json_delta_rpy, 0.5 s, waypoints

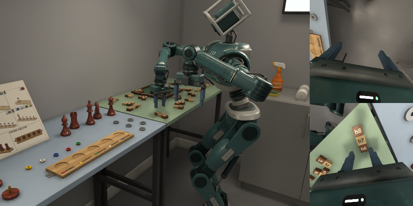R 402 63 863, 0 -1 -100, 79 62 0, 44. L 266 439 1013, 0 1 -100, -86 50 0, 110. Base. Camera 353 1590 1373, 5 -95 -31, -100 -6 2

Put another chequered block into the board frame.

{"right": {"position": {"x": 1.3, "y": 9.5, "z": -5.2}, "rotation": {"roll": 0.6, "pitch": -0.3, "yaw": 4.6}}, "left": {"position": {"x": 0.0, "y": -0.1, "z": 0.0}}, "base": {"forward": -0.1, "left": -0.1, "turn_left": 0.0}}
